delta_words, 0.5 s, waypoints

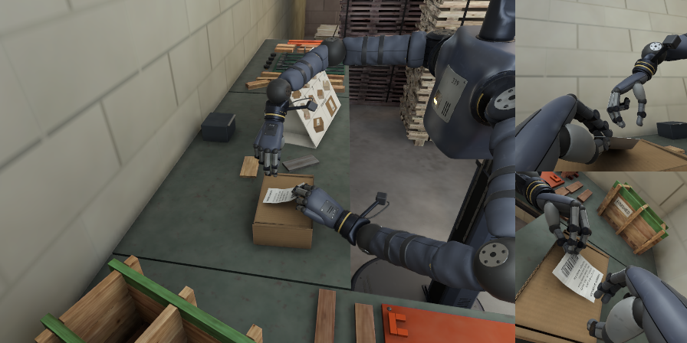R 29 577 834, 0 100 0, -31 0 -95, 31, tips 15 24 124, 24 70 125, 6 70 125, -10 40 66, -22 39 60. L 96 589 728, -49 38 79, 63 78 1, 0, tips 15 -41 124, 24 -50 125, 6 -54 125, -10 -43 56, -22 -42 51. Base. Camera 1528, -2 58 82, 100 4 0

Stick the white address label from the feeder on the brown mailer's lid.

R left 6 down 34 near 65 tipaway 0 close 1t500500500i500499500m500500500r500500500l501500500 L right 7 down 21 tipnear 2 tipleft 4t501488496i498507497m500505498r500500500l500500500 B500500500
